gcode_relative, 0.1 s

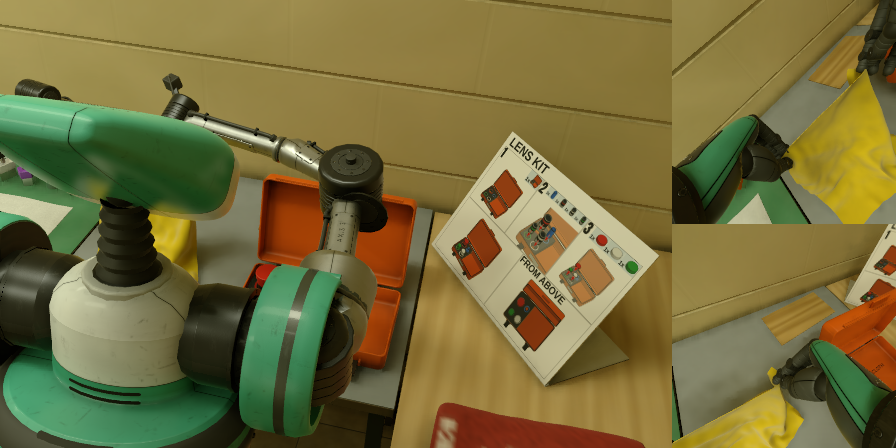R 560 129 201, 17 48 -86, 61 -73 -29, 0, tips 16 54 121, 23 48 125, 6 49 125, -13 47 122, -28 49 109. L 570 316 173, -9 -12 -99, -95 32 5, 0, tips 13 -41 124, 21 -49 125, 5 -48 125, -13 -47 122, -27 -49 109. Base. Camera -478 -336 950, 78 14 -60, 21 -98 5

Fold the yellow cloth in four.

T1 G91 G1 X9.7 Y-0.2 Z-8.0 A-0.2 B0.1 C0.3 S0.2
T2 G91 G1 X8.9 Y-0.5 Z-7.0 A0.0 B0.2 C0.3 S0.0
